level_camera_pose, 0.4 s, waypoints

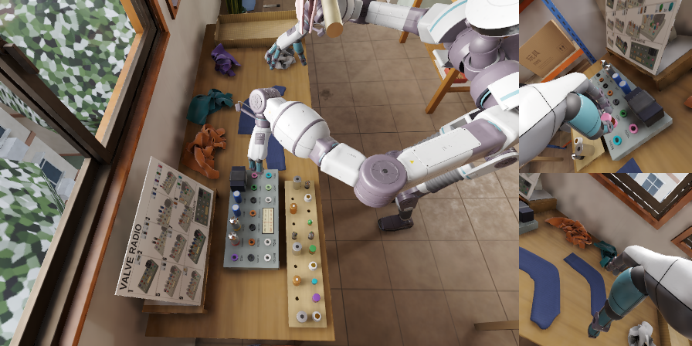R 64 816 1034, 0 100 0, -100 0 -4, 119, tips 21 -14 152, 30 130 154, 6 130 155. L -67 904 574, 1 100 0, 15 0 99, 14, tips 22 -40 153, 34 -75 155, 9 -75 154. Base. Camera 1867, -6 86 51, 100 7 0
R516704508500600500400500496119t500500500i500500500m500500500 L483726393501600500515500599014t500500500i500500500m500500500 B500500500

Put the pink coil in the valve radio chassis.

L476730398500600500510500599000t500488497i499504498m499506497
